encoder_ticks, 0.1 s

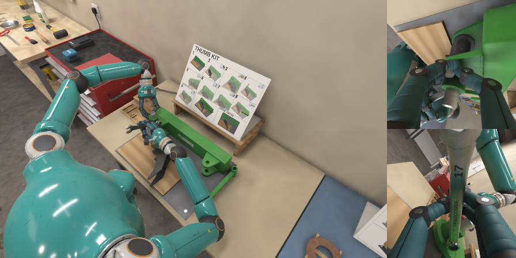R joints 57 21 -49 103 95 -26 -13, 384 213 169, -1 100 0, 47 1 88, 0, tips 0 2 142, 12 3 146, -12 3 145. L joints 91 69 -79 71 -49 96 4, 474 273 125, -37 -43 -83, 91 -36 -21, 0, tips 0 10 145, 12 4 141, -12 -16 147. Torso joints 472. Base. Camera 60 -404 900, 48 44 -75, 68 -73 0
2694,2293,1486,3219,3124,1757,1904,0,0,2,142,12,3,146,-12,3,145,3083,2830,1153,2861,1493,3145,2098,0,0,10,145,12,4,141,-12,-16,147,472,0,0,2048

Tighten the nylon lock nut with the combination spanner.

2705,2295,1486,3218,3123,1756,1952,0,0,22,128,12,-14,137,-12,-12,136,3081,2838,1154,2875,1491,3135,2099,0,0,-14,131,12,12,137,-12,9,136,473,0,0,2048
